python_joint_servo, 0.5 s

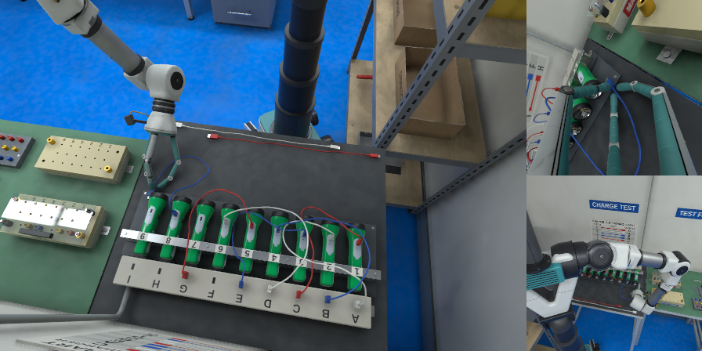R joints -28 77 -60 98 -54 -68 -19, 242 -579 814, 70 -47 -53, -44 30 -85, 13, tips 0 -15 200, 11 6 198, -11 6 198. Torso joints 518. Base. Camera 668 -429 1594, -39 16 -91, 40 92 0
arm.servo_j([-0.495, 1.337, -1.051, 1.706, -0.938, -1.190, -0.335])
arm.gripper.move(0.013)
arm.move_thumb(0.000, -0.015, 0.200)
arm.move_index(0.011, 0.006, 0.198)
arm.move_middle(-0.011, 0.006, 0.198)
torso.move(0.518)
base.move(0.000, 0.000, 0.000)

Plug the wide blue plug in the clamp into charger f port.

arm.servo_j([-0.495, 1.337, -1.051, 1.705, -0.938, -1.187, -0.335])
arm.gripper.move(0.002)
arm.move_thumb(0.000, -0.011, 0.200)
arm.move_index(0.004, 0.003, 0.200)
arm.move_middle(-0.004, 0.003, 0.200)
